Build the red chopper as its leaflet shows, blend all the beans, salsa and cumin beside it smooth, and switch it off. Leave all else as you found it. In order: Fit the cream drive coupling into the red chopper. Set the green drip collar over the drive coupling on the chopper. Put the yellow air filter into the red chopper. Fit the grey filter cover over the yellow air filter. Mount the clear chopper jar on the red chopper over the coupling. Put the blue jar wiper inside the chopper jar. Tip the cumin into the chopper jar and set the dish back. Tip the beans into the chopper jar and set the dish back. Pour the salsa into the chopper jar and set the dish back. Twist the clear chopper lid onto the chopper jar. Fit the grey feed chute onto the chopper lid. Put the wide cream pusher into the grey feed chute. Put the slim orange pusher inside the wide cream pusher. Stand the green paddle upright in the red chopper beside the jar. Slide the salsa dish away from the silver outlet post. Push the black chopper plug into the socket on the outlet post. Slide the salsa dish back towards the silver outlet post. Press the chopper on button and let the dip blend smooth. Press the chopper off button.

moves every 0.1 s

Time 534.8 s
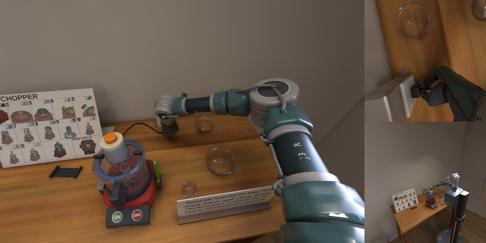C542 R481623381450557565556579474002t514542622i523559625m506558625r490540564l479539558e555549321

hold
hold
hold
hold
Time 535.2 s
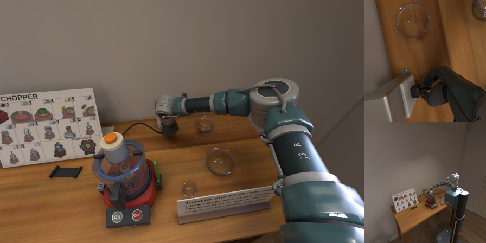C542 R481623381450557565556579474002t514542622i523559625m506558625r490540564l479539558e555549321

hold
hold
hold
hold
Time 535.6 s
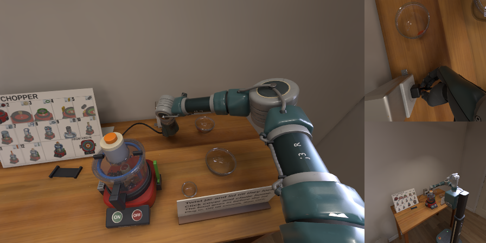C542 R481623381450557565556579474002t514542622i523559625m506558625r490540564l479539558e555549321

hold
hold
hold
hold
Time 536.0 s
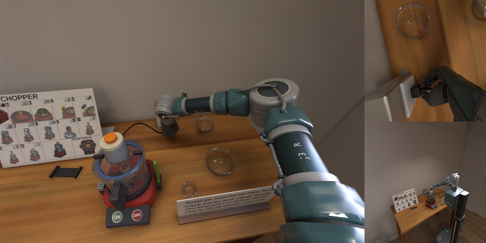C542 R481623381450557565556579474002t514542622i523559625m506558625r490540564l479539558e555549321

hold
hold
hold
hold
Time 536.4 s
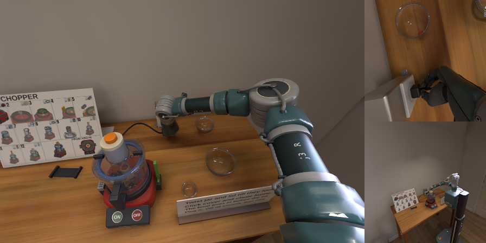C542 R481623381450557565556579474002t514542622i523559625m506558625r490540564l479539558e555549321

hold
hold
hold
hold
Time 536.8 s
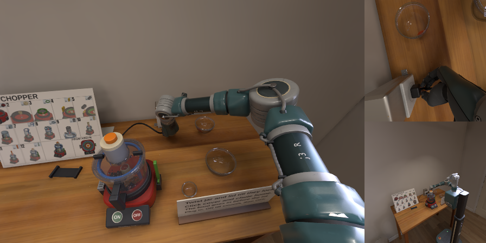C542 R481623381450557565556579474002t514542622i523559625m506558625r490540564l479539558e555549321

hold
hold
hold
hold
